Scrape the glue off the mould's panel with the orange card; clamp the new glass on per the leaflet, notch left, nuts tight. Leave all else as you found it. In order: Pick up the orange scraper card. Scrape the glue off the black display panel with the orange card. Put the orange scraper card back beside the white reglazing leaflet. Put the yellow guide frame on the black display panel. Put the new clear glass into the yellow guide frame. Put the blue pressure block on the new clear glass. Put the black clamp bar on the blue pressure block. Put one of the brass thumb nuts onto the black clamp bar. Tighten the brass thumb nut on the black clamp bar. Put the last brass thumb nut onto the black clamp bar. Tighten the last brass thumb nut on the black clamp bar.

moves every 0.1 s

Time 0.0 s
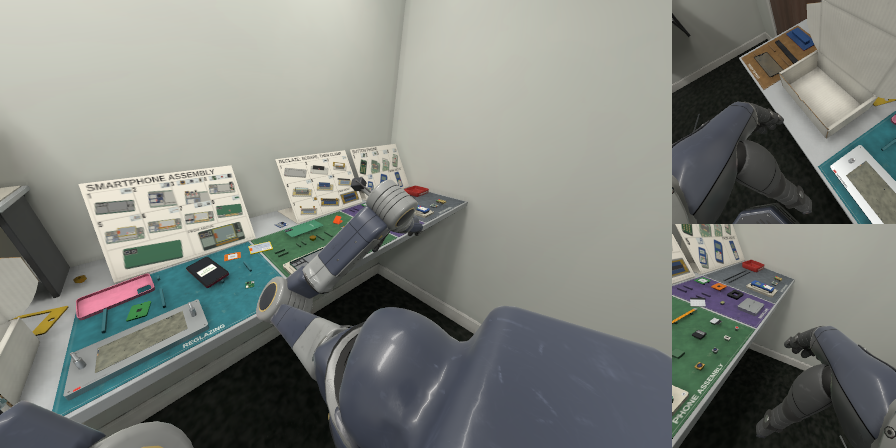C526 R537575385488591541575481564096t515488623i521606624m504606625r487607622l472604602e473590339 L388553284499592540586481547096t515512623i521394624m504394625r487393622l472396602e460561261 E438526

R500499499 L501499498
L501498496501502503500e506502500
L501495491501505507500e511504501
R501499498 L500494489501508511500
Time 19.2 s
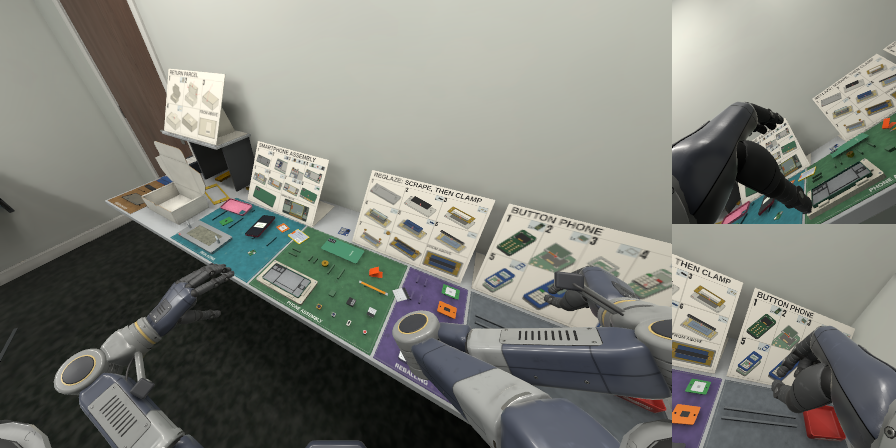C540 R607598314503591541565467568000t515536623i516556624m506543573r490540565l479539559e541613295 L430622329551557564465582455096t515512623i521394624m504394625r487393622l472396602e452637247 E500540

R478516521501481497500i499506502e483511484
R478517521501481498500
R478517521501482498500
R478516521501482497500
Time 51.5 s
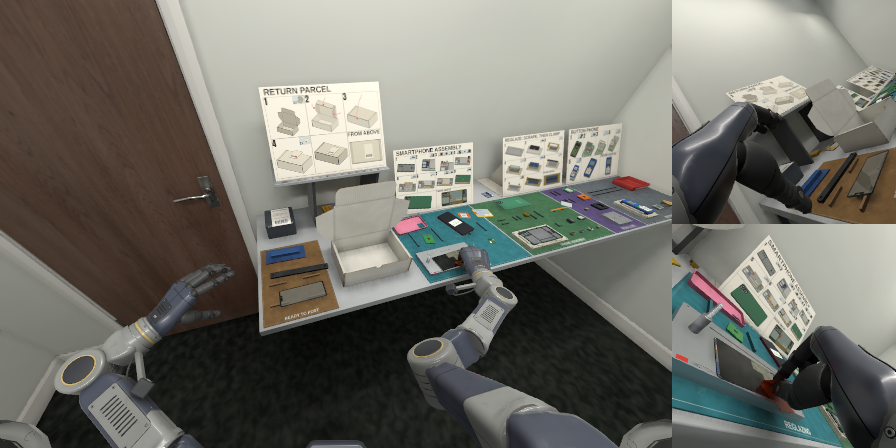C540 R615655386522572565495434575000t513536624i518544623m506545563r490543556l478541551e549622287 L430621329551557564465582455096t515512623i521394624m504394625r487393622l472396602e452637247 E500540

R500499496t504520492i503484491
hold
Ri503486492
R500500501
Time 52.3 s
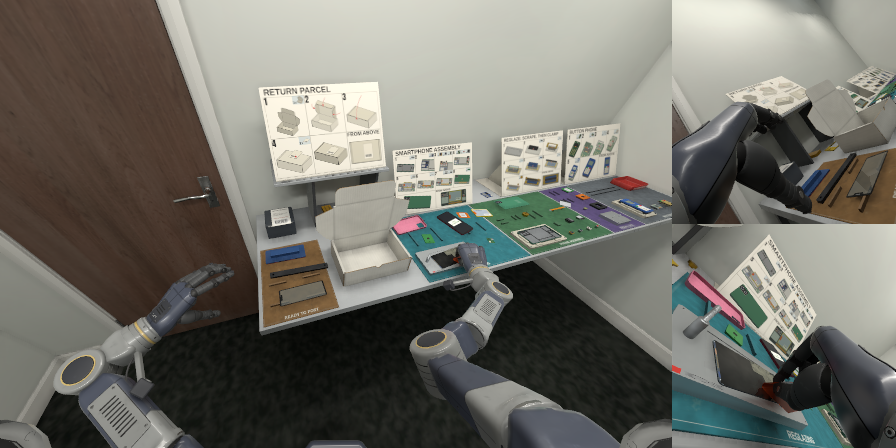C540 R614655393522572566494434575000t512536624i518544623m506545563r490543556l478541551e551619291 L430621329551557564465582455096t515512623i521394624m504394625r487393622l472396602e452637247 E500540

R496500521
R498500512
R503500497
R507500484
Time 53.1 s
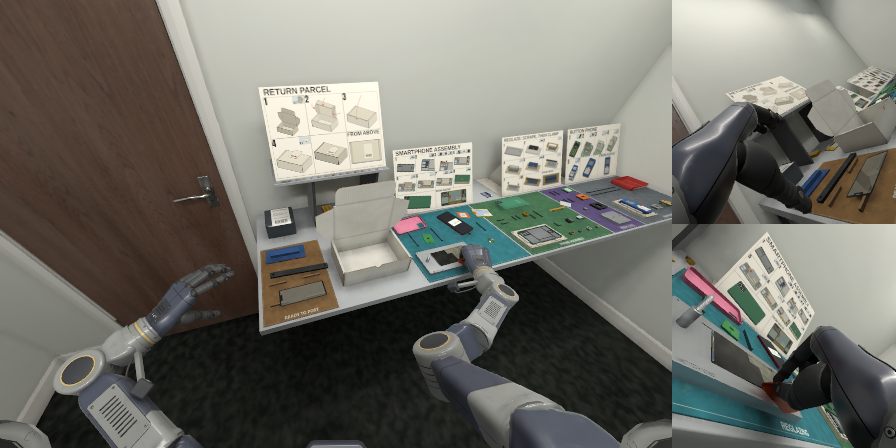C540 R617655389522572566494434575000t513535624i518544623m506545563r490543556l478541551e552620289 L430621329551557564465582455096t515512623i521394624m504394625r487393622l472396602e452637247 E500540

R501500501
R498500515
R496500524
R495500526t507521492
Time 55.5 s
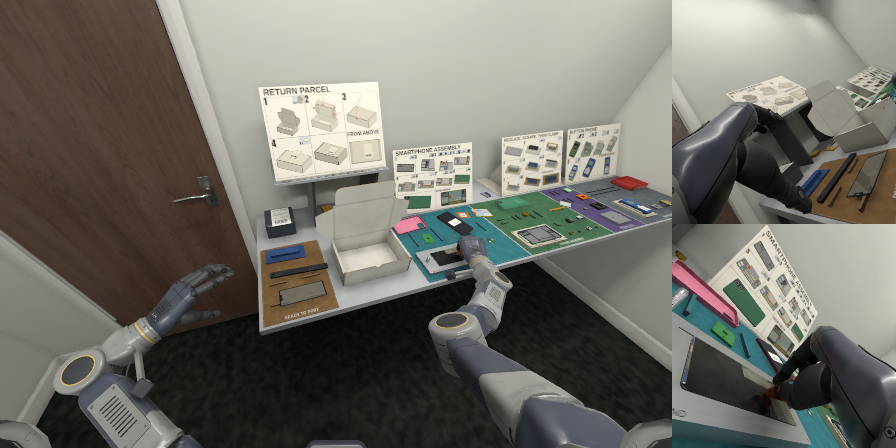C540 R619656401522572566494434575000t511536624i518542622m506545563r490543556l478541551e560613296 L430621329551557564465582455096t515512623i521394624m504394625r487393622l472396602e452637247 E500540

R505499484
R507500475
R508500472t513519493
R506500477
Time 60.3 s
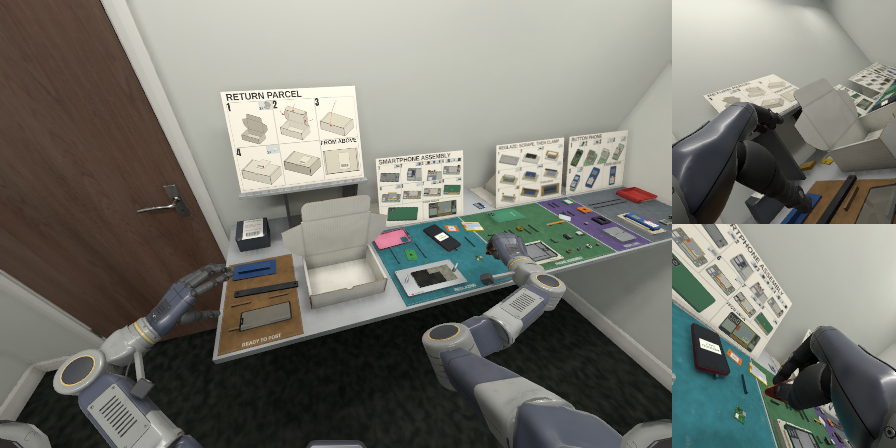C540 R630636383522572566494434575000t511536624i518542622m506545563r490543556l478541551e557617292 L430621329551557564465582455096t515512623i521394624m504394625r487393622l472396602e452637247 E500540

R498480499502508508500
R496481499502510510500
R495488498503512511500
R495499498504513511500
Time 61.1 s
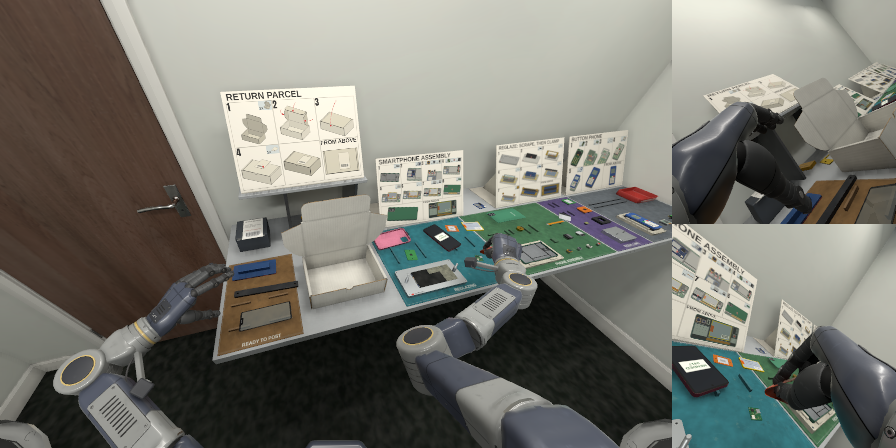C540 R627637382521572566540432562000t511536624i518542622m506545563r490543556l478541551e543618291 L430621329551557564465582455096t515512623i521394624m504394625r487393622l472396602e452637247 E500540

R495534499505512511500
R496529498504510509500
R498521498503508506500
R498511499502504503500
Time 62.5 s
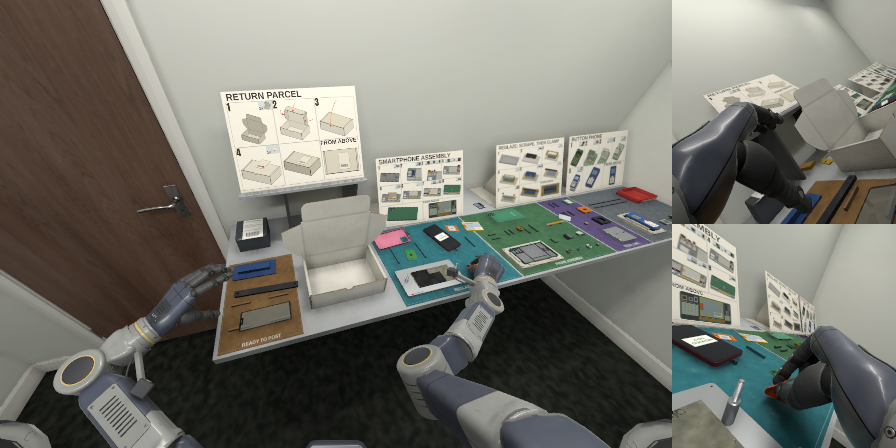C540 R625657382522571567559435549000t511536624i518542622m506545563r490543556l478541551e544624284 L430621329551557564465582455096t515512623i521394624m504394625r487393622l472396602e452637247 E500540

R500507498
hold
R500500499
hold
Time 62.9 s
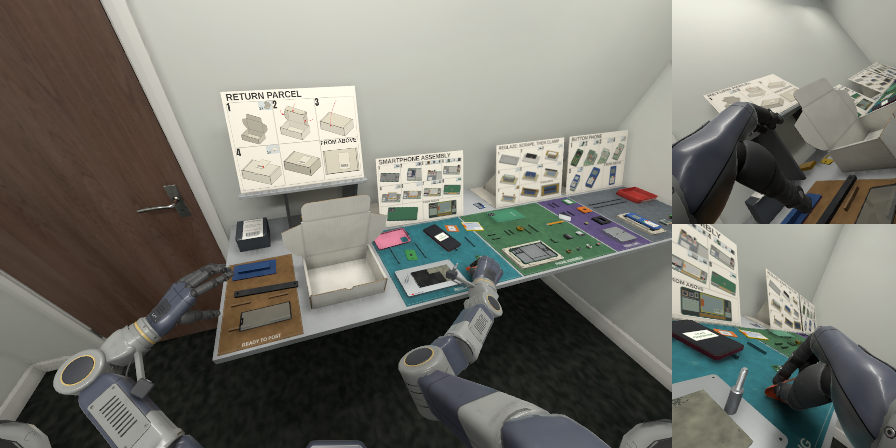C540 R625659382522571567558435549000t511536624i518542622m506545563r490543556l478541551e544624284 L430621329551557564465582455096t515512623i521394624m504394625r487393622l472396602e452637247 E500540

hold
Rt510515495i502490495
Rt504505499i501497499
Rt500499500i500501500
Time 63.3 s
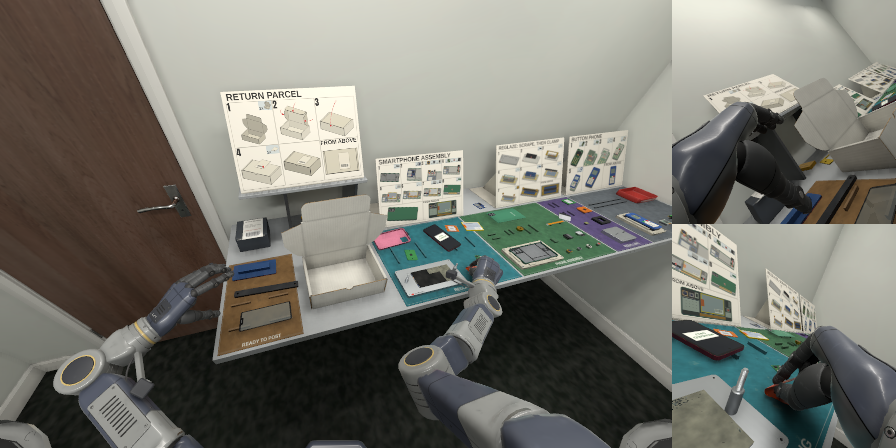C540 R625659382522571567559435549000t511536624i519543623m506545563r490543556l478541551e544624284 L430621329551557564465582455096t515512623i521394624m504394625r487393622l472396602e452637247 E500540

Rt500498500i499502500
Rt501496500i500503500
Rt501495500i499504500
Rt503492500i498516501m500499505r500498503l500500503
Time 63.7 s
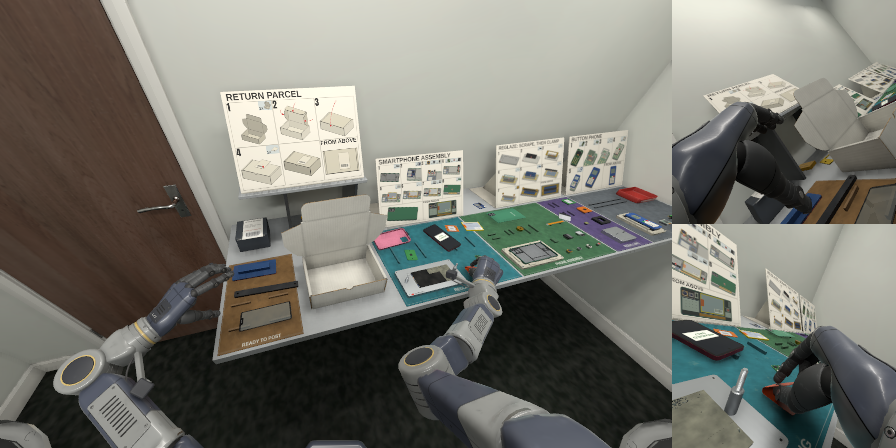C540 R625659382522571567559435549000t511533624i518547623m506545563r490543556l478541551e544624284 L430621329551557564465582455096t515512623i521394624m504394625r487393622l472396602e452637247 E500540

Rt504492500i498515502m500499506r500497504l500499503
Rt504492500i498512502m500500503r500498506l501498506
Rt504493501i499505502m500498504l500499504
Ri499503501m500498504l500500503
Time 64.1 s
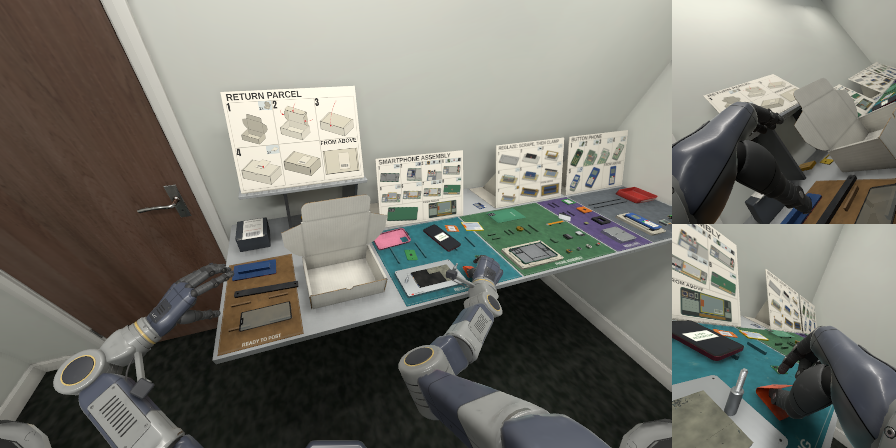C540 R625659382522571568558435549010t516527623i515562625m506543570r490540563l478540557e544624284 L430621329551557564465582455096t515512623i521394624m504394625r487393622l472396602e452637247 E500540

Rm500499504r500500502l500500502
Rr500500502
Rt500496502m500501502r500500502
R500500498t499497502r500500502l501500501
R501500495
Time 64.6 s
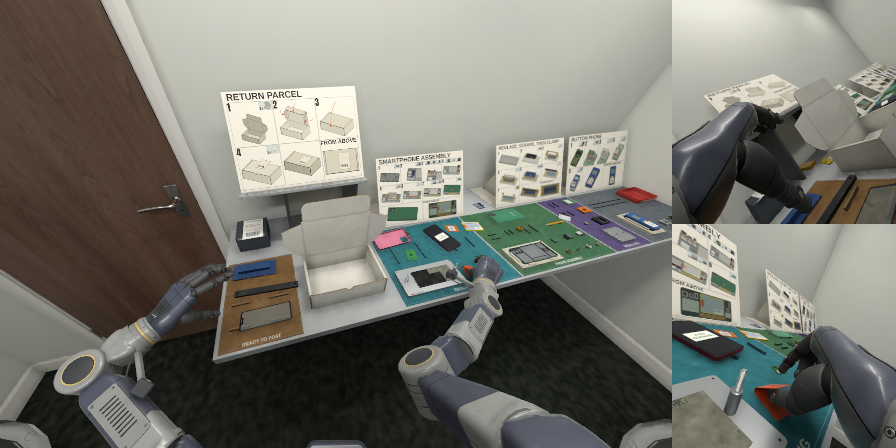C540 R625659382522571568558435549010t517528625i515563625m507543573r490540566l479539559e544624284 L430621329551557564465582455096t515512623i521394624m504394625r487393622l472396602e452637247 E500540

R502500490t498496501m500501501
R503497486
R504493484t497496500
R505488483e494503495
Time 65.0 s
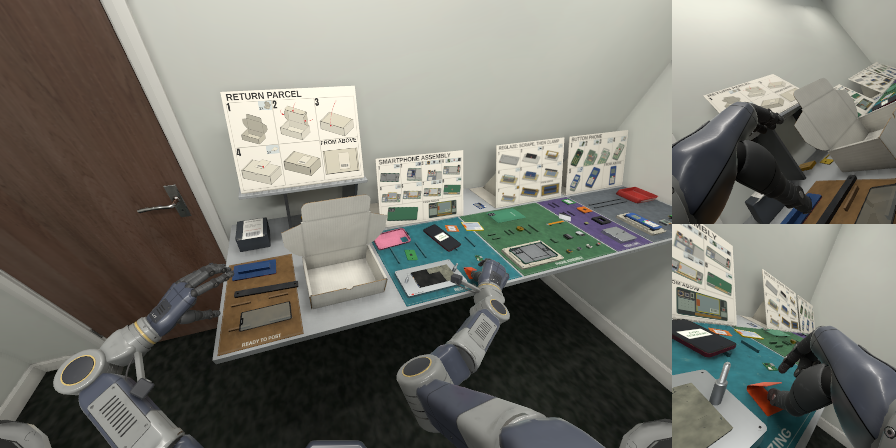C540 R627657376522571567558435549014t515524625i515563625m507544574r490540566l479540559e543626280 L430621329551557564465582455096t515512623i521394624m504394625r487393622l472396602e452637247 E500540

R505484483t499503499e492501497
R503476486t500506499e491498501
R502471488e490495505
R501480492
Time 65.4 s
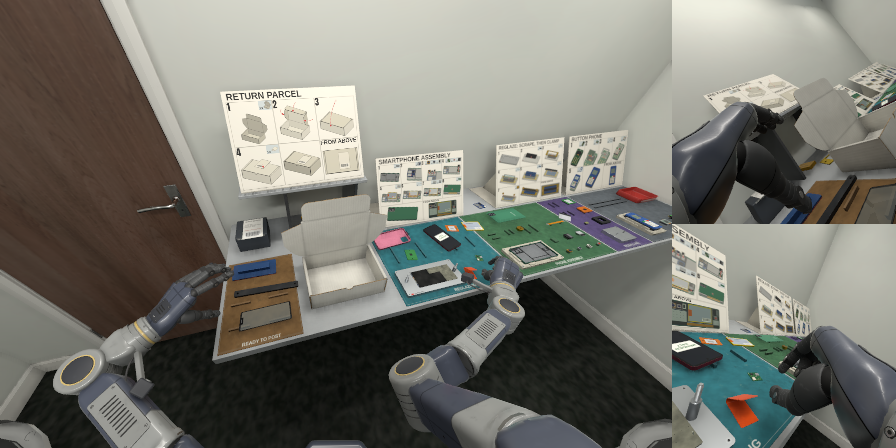C540 R628647370522570568559435549009t515530624i515563625m507544574r490540566l479540559e539625280 L430621329551557564465582455096t515512623i521394624m504394625r487393622l472396602e452637247 E500540

R501493497
hold
hold
hold
hold
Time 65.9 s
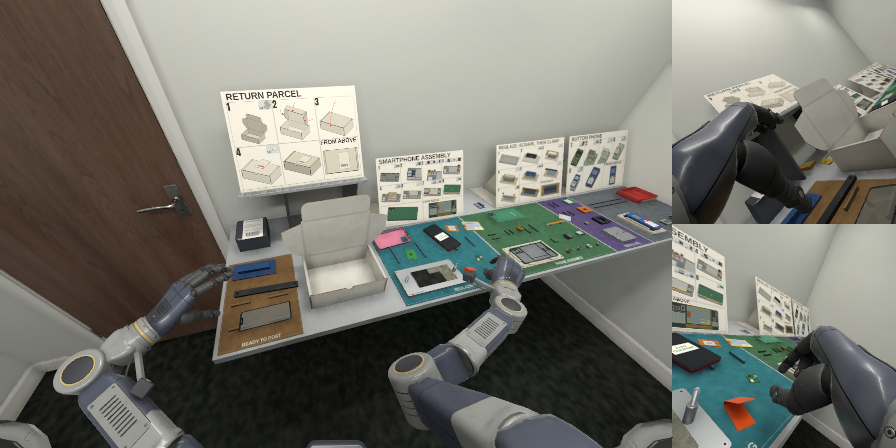C540 R628646370522571567559435549008t515530624i515563625m507544574r490540566l479540559e539625281 L430621329551557564465582455096t515512623i521394624m504394625r487393622l472396602e452637247 E500540

R494498499497496501500
R488497500493492501500
R483495501490489501500
R481494501488488502500
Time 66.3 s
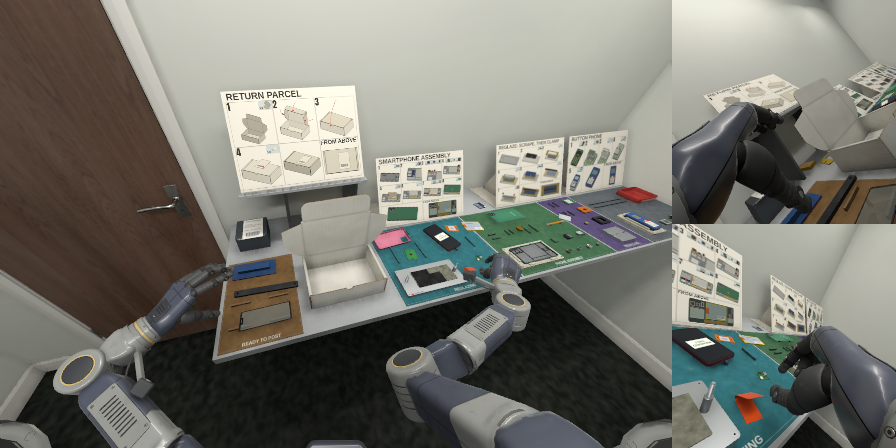C540 R623646371514577563553441560008t515530624i515563625m507544574r490540566l479540559e538623284 L430621329551557564465582455096t515512623i521394624m504394625r487393622l472396602e452637247 E500540

R480491501487487502500
R479489501487487501500e499487515
R479489501487487500500
R477489502487487500500
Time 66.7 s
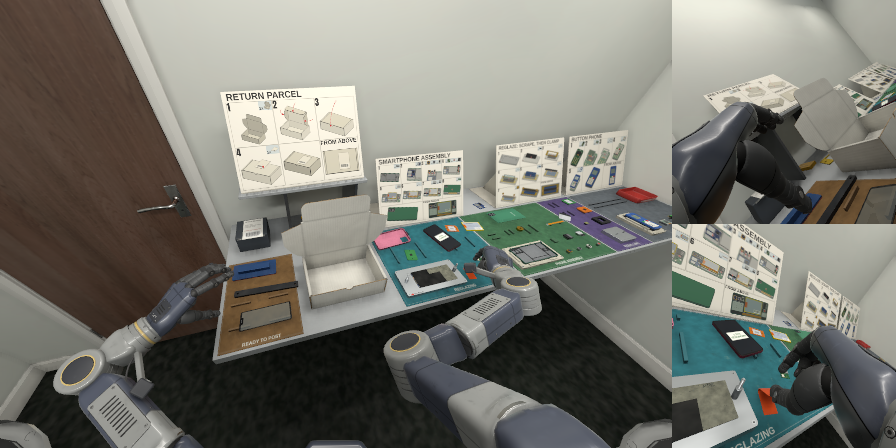C540 R614642371502588548541456580008t515530624i515563625m507544574r490540566l479540559e537618289 L430621329551557564465582455096t515512623i521394624m504394625r487393622l472396602e452637247 E500540

R478490501487487500500
R478492501488487499500
R478496501488487498500
R477499502488487498500
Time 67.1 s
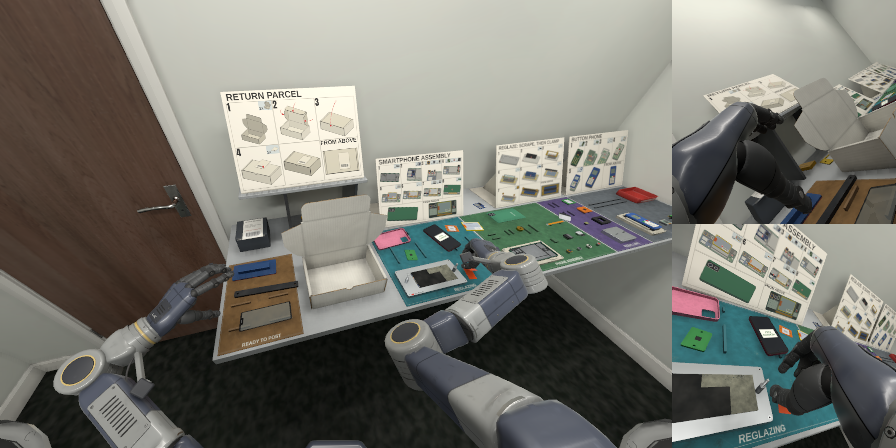C540 R604640371496595530523472593008t515530624i515563625m507544574r490540566l479540559e538615293 L430621329551557564465582455096t515512623i521394624m504394625r487393622l472396602e452637247 E500540

R477503502488487498500e500492508
R477508502488487497500
R477514502488487496500
R479519501488488496500
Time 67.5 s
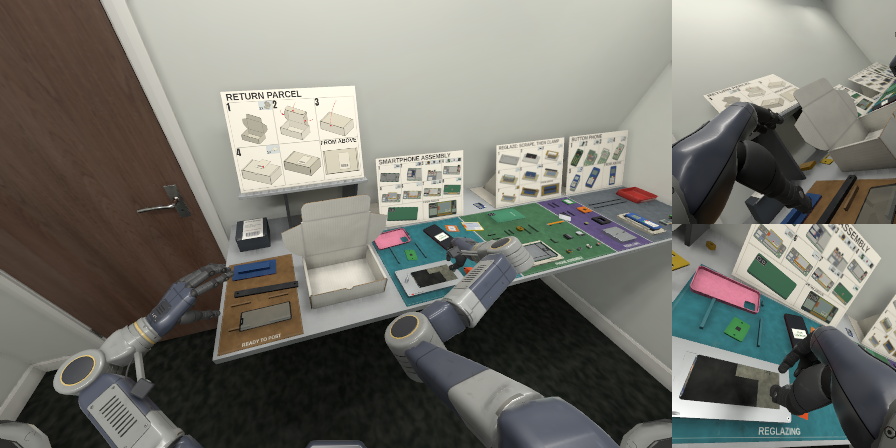C540 R594644372497599511503489599008t515530624i515563625m507544574r490540566l479540559e538613295 L430621329551557564465582455096t515512623i521394624m504394625r487393622l472396602e452637247 E500540

R484520500491490497500
R489517500494493497500
R494510500497496498500
R498503499499499500500
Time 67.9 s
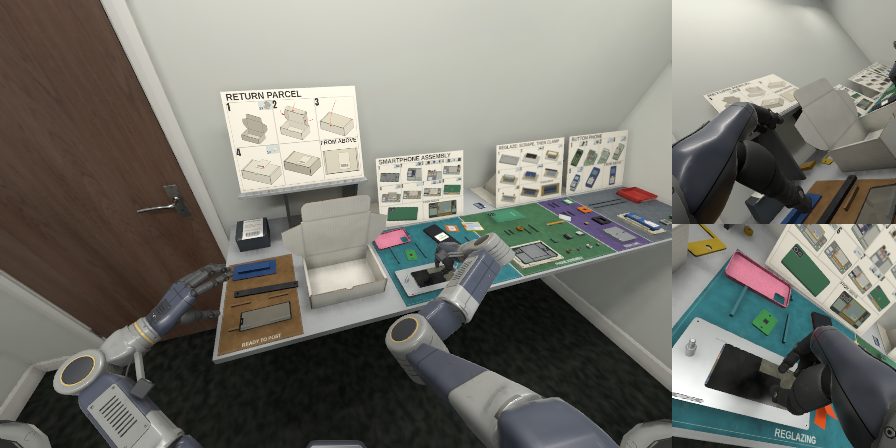C540 R588651372500600500492500600008t515530624i515563625m507544574r490540566l479540559e539614294 L430621329551557564465582455096t515512623i521394624m504394625r487393622l472396602e452637247 E500540

hold
hold
R500506498499500500500
R501513497498500500500
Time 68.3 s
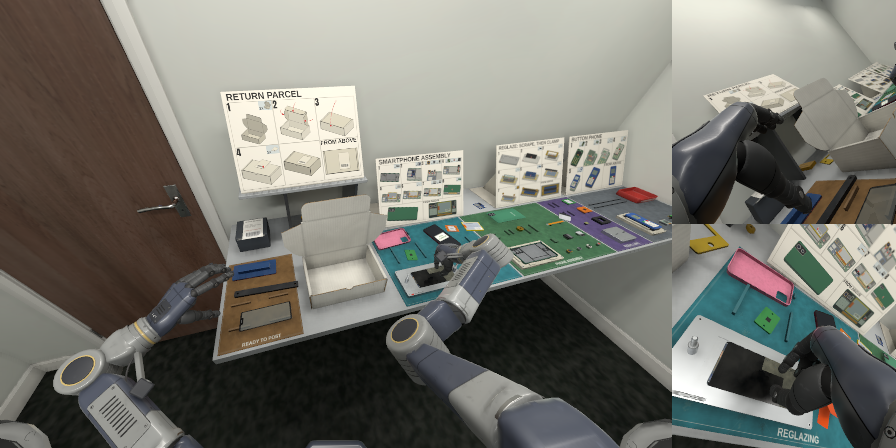C540 R588653371500600499492501600008t515530624i515563625m507544574r490540566l479540559e539614294 L430621329551557564465582455096t515512623i521394624m504394625r487393622l472396602e452637247 E500540

R501515497498500500500
R501512498498500500500
R500509499
R500506499
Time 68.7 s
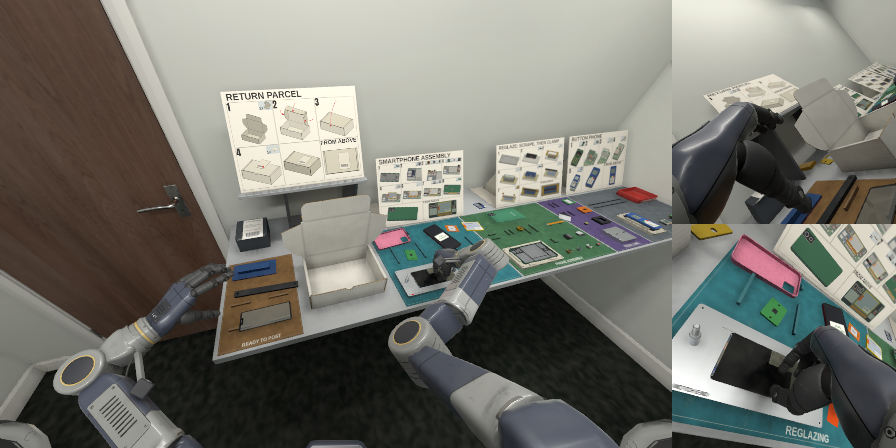C540 R589658371500600496492503600008t515530624i515562625m507544574r490540566l479540559e540615293 L430621329551557564465582455096t515512623i521394624m504394625r487393622l472396602e452637247 E500540

R499503499
R498503498
R496503498i500501500
R496503497
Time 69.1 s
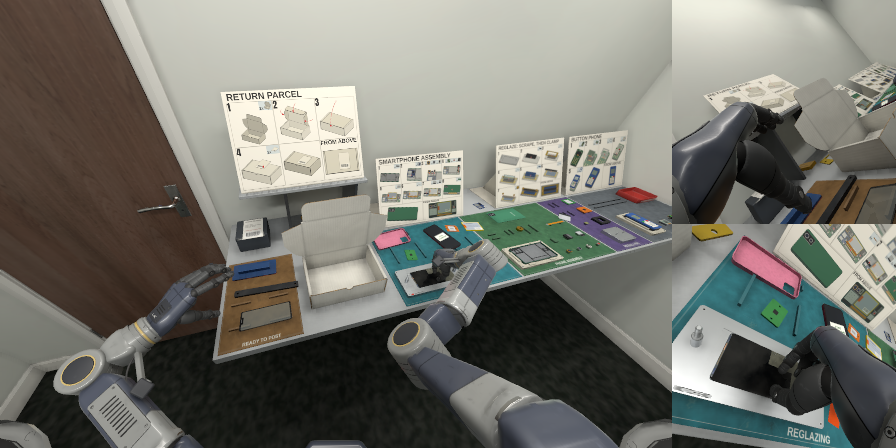C540 R588658371500600497492503600007t515530624i515562625m507544574r490540566l479540559e540615293 L430621329551557564465582455096t515512623i521394624m504394625r487393622l472396602e452637247 E500540

R495503497
R495503497i499502501e495500499
R496503497
R496503497i499503501
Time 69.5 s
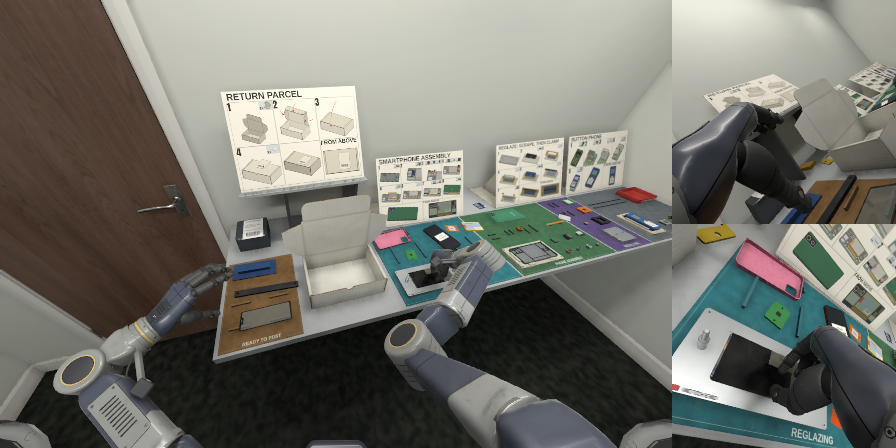C540 R586658371500600497492503600008t515530624i515562625m507544574r490540566l479540559e538615293 L430621329551557564465582455096t515512623i521394624m504394625r487393622l472396602e452637248 E500540

R496503497
hold
hold
R499503498
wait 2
R499500498i500501500
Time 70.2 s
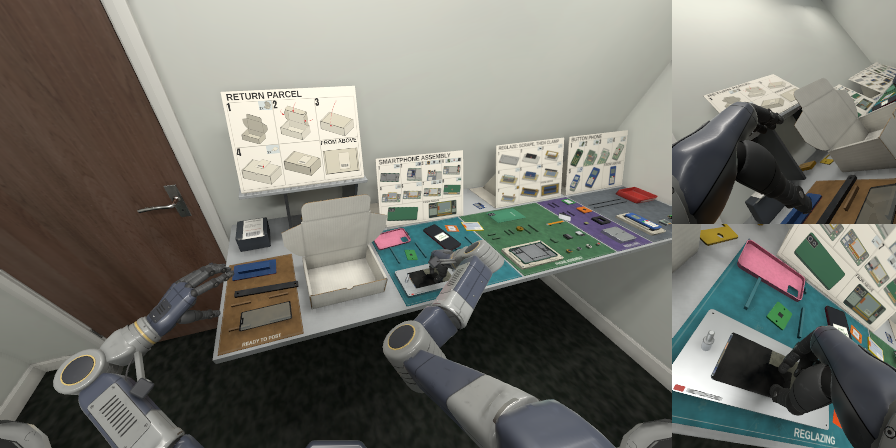C540 R585658370500600497492503600008t515530624i515564626m507544574r490540566l479540559e538616292 L430621329551557564465582455096t515512623i521394624m504394625r487393622l472396602e452637247 E500540

R499497498t501504499i501495499m500500499r500500499
R500491499t501508498i502490497m500500497r500500497l500500498
R502484500501500500500t501512497i502487496
R509479498505500500500t501508498m500500497r500500497l501500497
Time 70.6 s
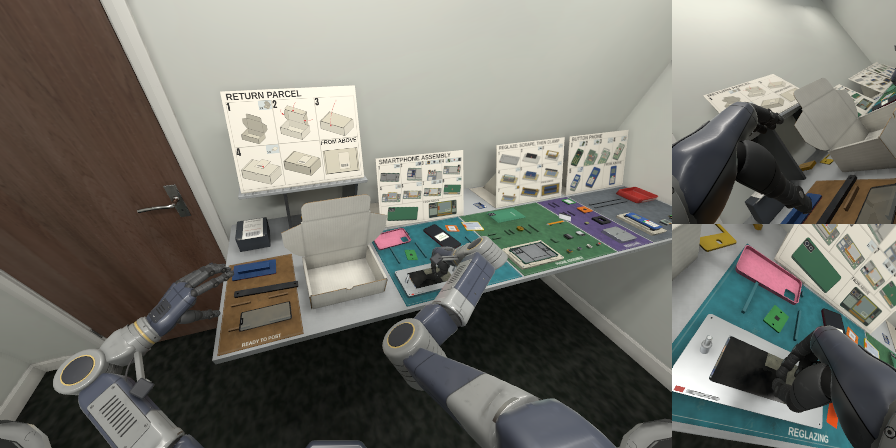C540 R586653370500600498492502600000t516540622i517552622m507544572r490540563l479540557e537615292 L430621329551557564465582455096t515512623i521394624m504394625r487393622l472396602e452637247 E500540

R518478497510501501500t499493502i498508503m500500502r500500502l500500502
R527478496513501502500i498510503r500500502l500500502
R532479497515500502500r500500502e512497505
R534483497516501501500r500500501l500500501e513497505
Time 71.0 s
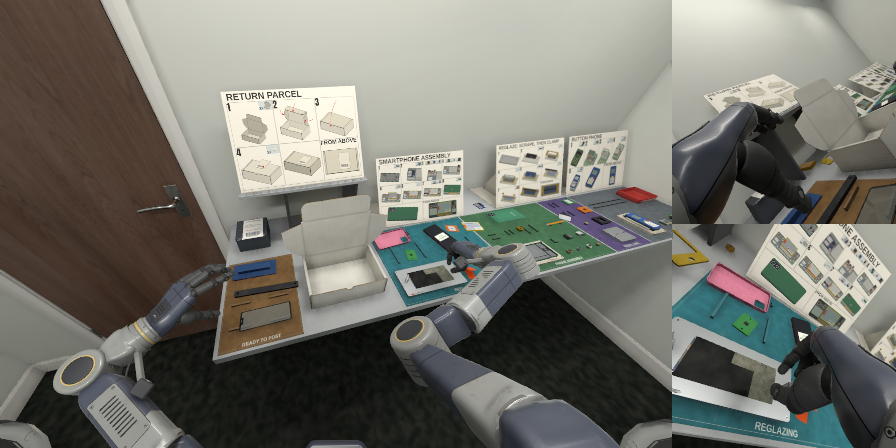C540 R598644370498598518493482598006t515532624i515561625m507544574r490540565l479540559e541615294 L430621329551557564465582455096t515512623i521394624m504394625r487393622l472396602e452637247 E500540

R534487497517501501500e515499504
R534492497517501501500
R534497497516501501500
R533503496516501501500
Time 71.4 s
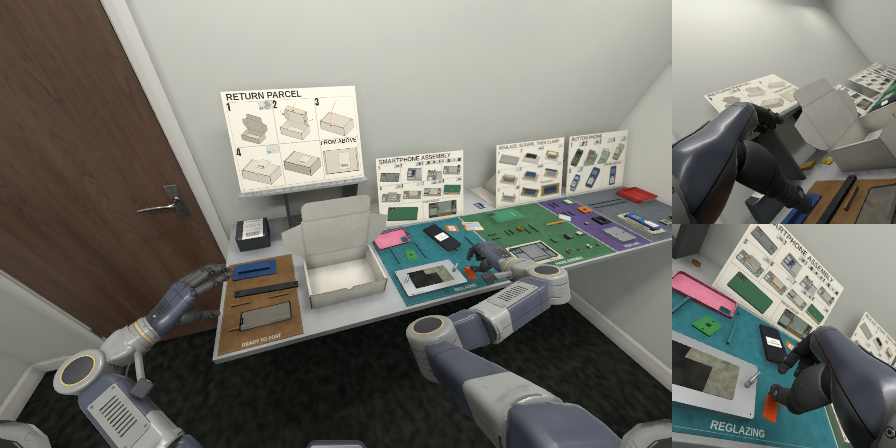C540 R613641370497591542495458591007t515531624i515562625m507544574r490540566l479539560e549615295 L430621329551557564465582455096t515512623i521394624m504394625r487393622l472396602e452637247 E500540

R532507497516501501500
R525509497513501500500
R517508498509501500500
R508505499505500500500
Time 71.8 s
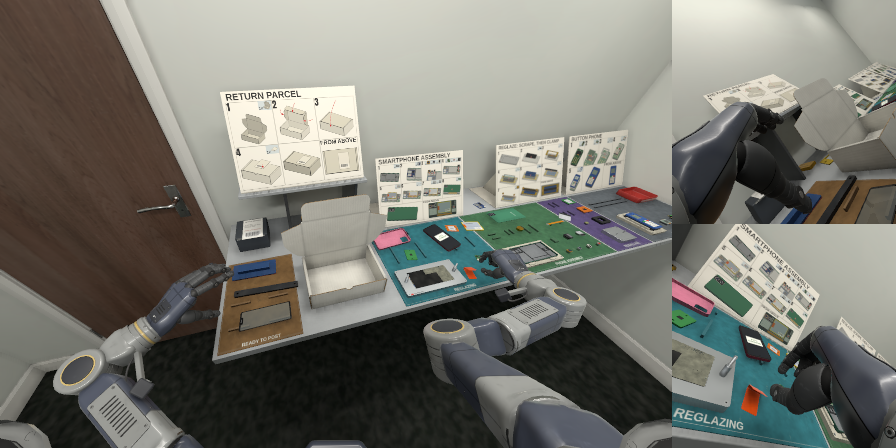C540 R622645370497582557496443582007t515531624i515562625m507544574r490540566l479539560e556616294 L430621329551557564465582455096t515512623i521394624m504394625r487393622l472396602e452637247 E500540

R502501499502500500500
hold
hold
R499510501500501500500
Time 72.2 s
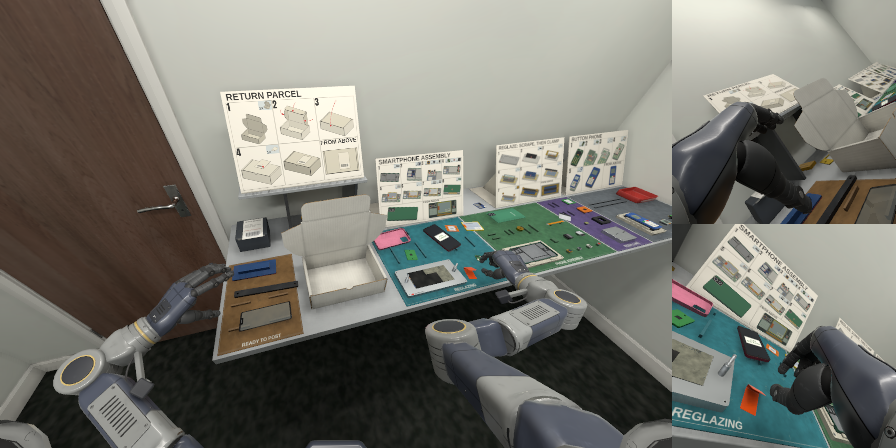C540 R622645370497582557496443582007t515531624i515562625m507544574r490540566l479539560e557616294 L430621329551557564465582455096t515512623i521394624m504394625r487393622l472396602e452637247 E500540

R498520503e499501499
R498523505500502500500
R498521507
R499517507
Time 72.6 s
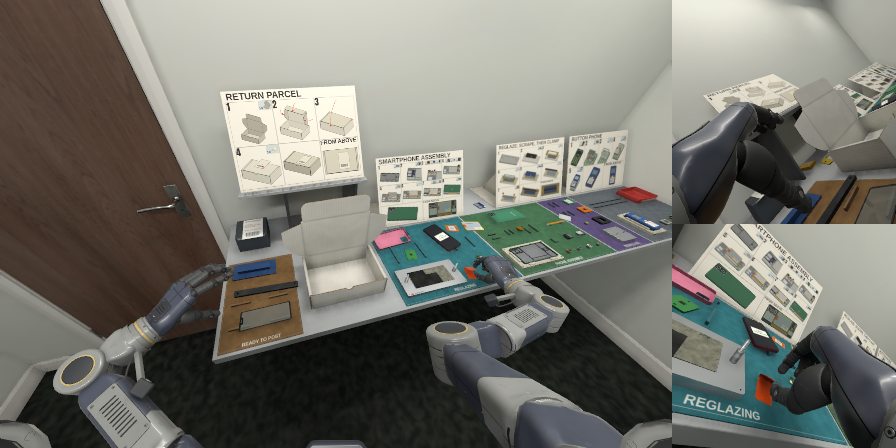C540 R622655373498582557498443582007t515531624i515562625m507544574r490540566l479539560e557616293 L430621329551557564465582455096t515512623i521394624m504394625r487393622l472396602e452637247 E500540

R500511508
R499507509
R499505507
R499502504
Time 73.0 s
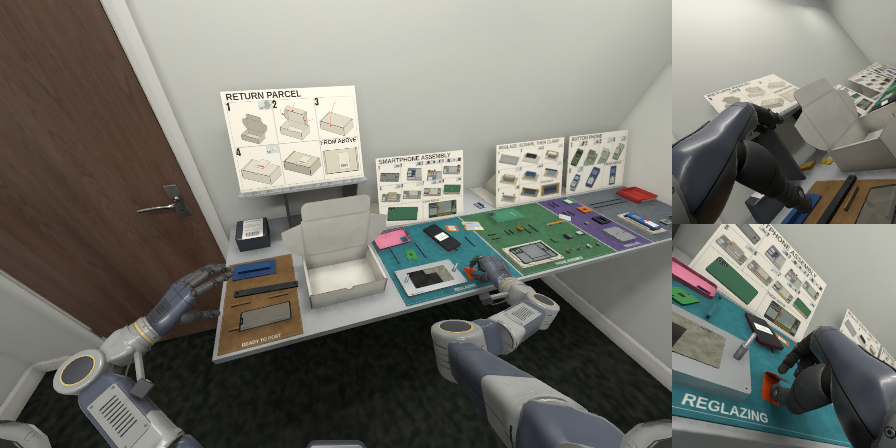C540 R622659376498582557498443582007t515531624i515562625m507544574r490540566l479539560e560615294 L430621329551557564465582455096t515512623i521394624m504394625r487393622l472396602e452637247 E500540

hold
hold
hold
Rt500504500i500497500
Rt500505500i500496500
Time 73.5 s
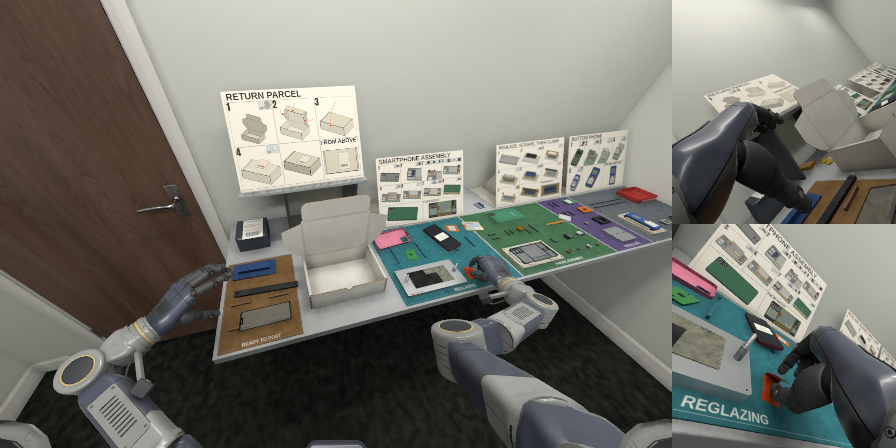C540 R622659377498582557498443582004t515533624i516560625m507544574r490540566l479539560e560615294 L430621329551557564465582455096t515512623i521394624m504394625r487393622l472396602e452637247 E500540

Ri500496500
Rt500504500i500496500
Rt500504500i501496500
Rt500504500i501495500
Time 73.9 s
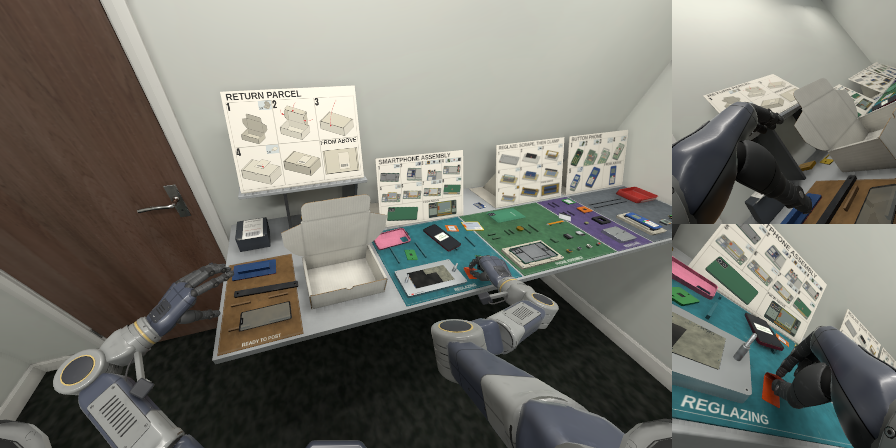C540 R622659377498582557498443582000t515538624i516555626m507544574r490540566l479539560e560615294 L430621329551557564465582455096t515512623i521394624m504394625r487393622l472396602e452637247 E500540

Rt500504500i501495500
Rt500504500i500499500
Rt500504498i500495498
Rt501512495i502487494m500500498r500500498l500500498
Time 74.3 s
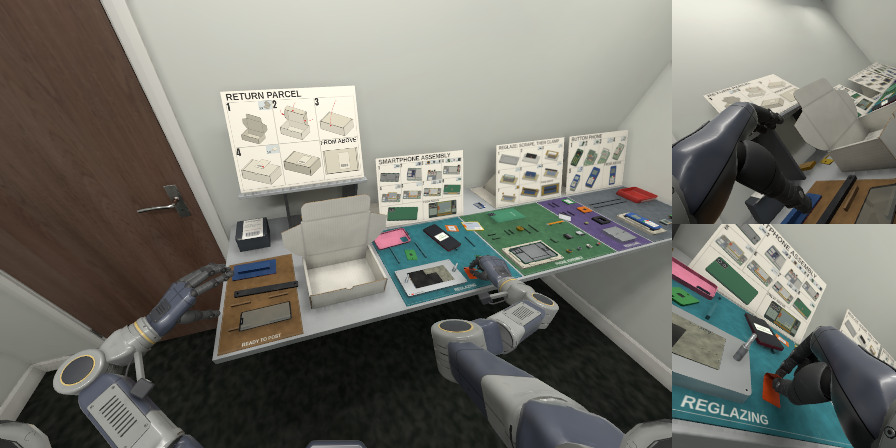C540 R622659377498582557498443582000t515540624i516554626m507544574r490540566l479539559e560615294 L430621329551557564465582455096t515512623i521394624m504394625r487393622l472396602e452637247 E500540

Rt502518492i504479491m500500497r500500497
R500500499t502519492i504480491m500500497r500500497l501500497
Rm500500497r500500497
Rm500500497r500500497l501501498
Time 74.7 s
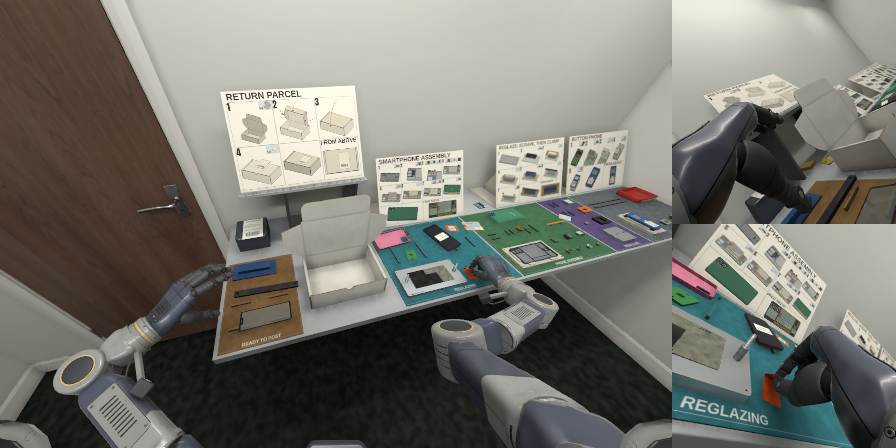C540 R622658377498582557498442582000t515541624i517552625m507544570r490540562l479540556e560615294 L430621329551557564465582455096t515512623i521394624m504394625r487393622l472396602e452637247 E500540

Rm500500497r500500497l500500498
Rm500500497r500500497l500500498
hold
R500499499m500500497r500501498l500501498
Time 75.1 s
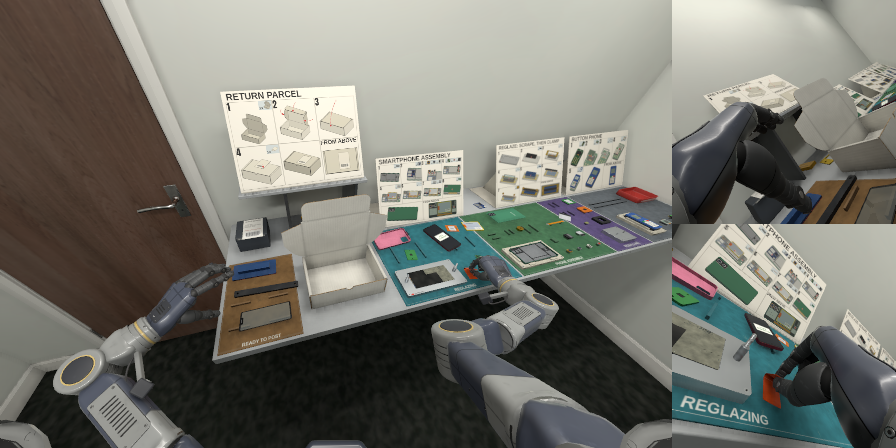C540 R622659377498582557498443582000t515541624i517552625m507544566r490540559l479540554e560615294 L430621329551557564465582455096t515512623i521394624m504394625r487393622l472396602e452637247 E500540

R500496499
R500492499
R499486499m500501498r499501499l500501498
R499480500
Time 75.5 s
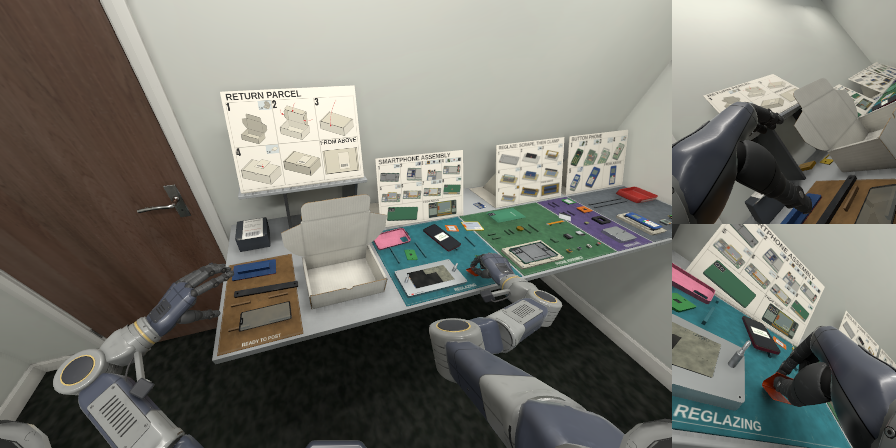C540 R622654377498582557498443582000t514542623i517552625m507545563r490541557l478541552e559615294 L430621329551557564465582455096t515512623i521394624m504394625r487393622l472396602e452637247 E500540

R500475500
R500474499r500501499e495493506
R499483499
hold
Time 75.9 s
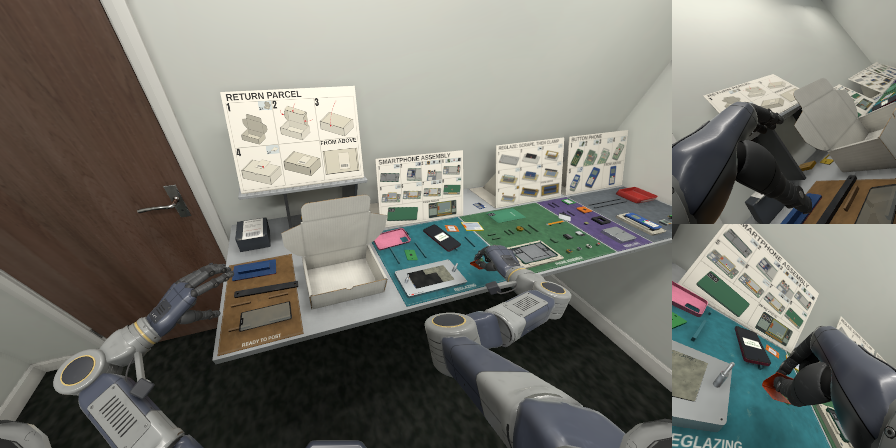C540 R622646377499582557498443582000t514542623i517552625m507545563r490542556l478542551e557613296 L430621329551557564465582455096t515512623i521394624m504394625r487393622l472396602e452637247 E500540

R500499499
hold
R499497499500501500500
R496485500500504500500
R490472502500507500500
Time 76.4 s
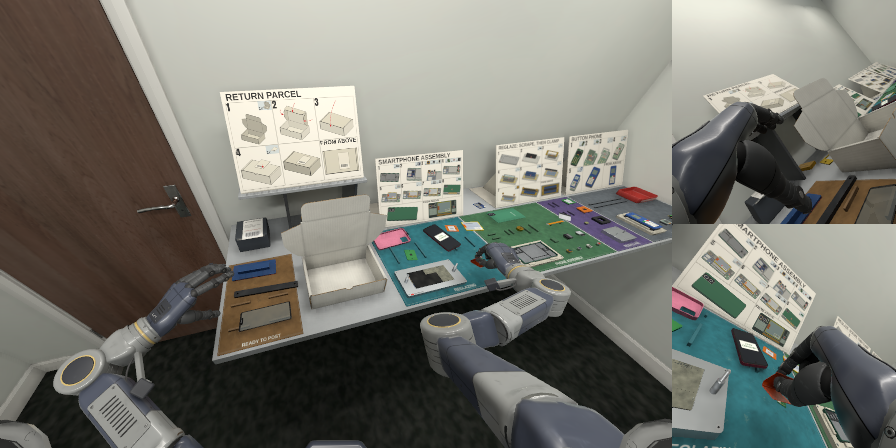C540 R620642377501582557501443582000t514542623i517552625m507545563r490542556l478542551e555613296 L430621329551557564465582455096t515512623i521394624m504394625r487393622l472396602e451637247 E500540

R483463507499510501500
R475461512498513501500e461492504
R468471519498515501500e454489502
R463486524499516501500e453488498
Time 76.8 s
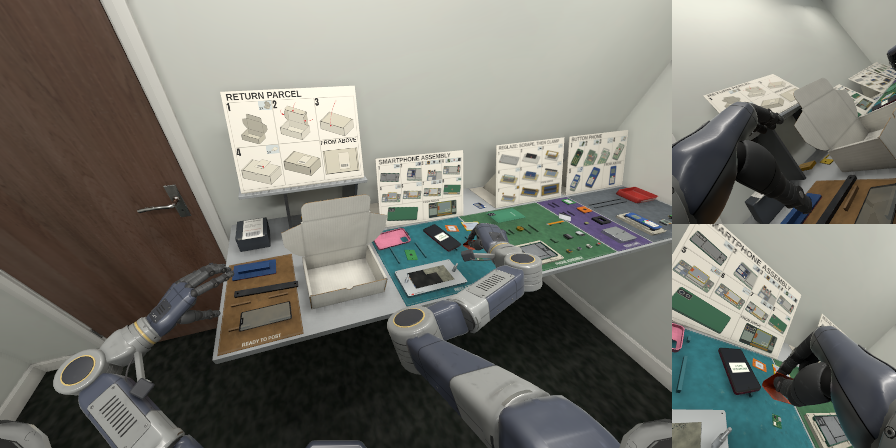C540 R609629384510583554519445581000t514542623i517552625m507545563r490542556l478542551e539611297 L430621329551557564465582455096t515512623i521394624m504394625r487393622l472396602e452637247 E500540

R462504526499514501500t504517493r500501499
R465518525499511500500
R472531518499508500500
R479537508500503501500
